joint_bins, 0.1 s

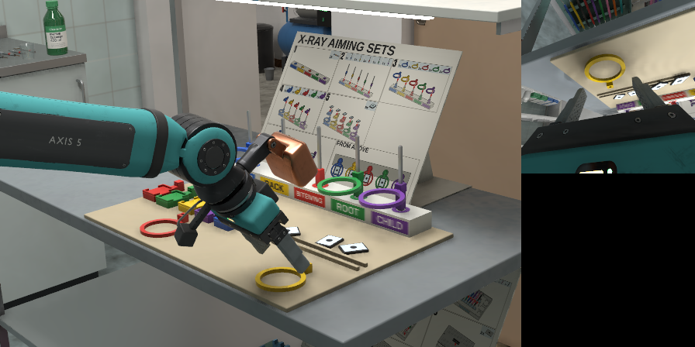R joints -14 -25 132 1 38 -2, 504 117 52, 55 16 -82, -27 96 0, 83. Camera 92 -961 545, 32 90 -31, 94 -35 -4

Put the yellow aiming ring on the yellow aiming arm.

128 129 130 128 126 128 192
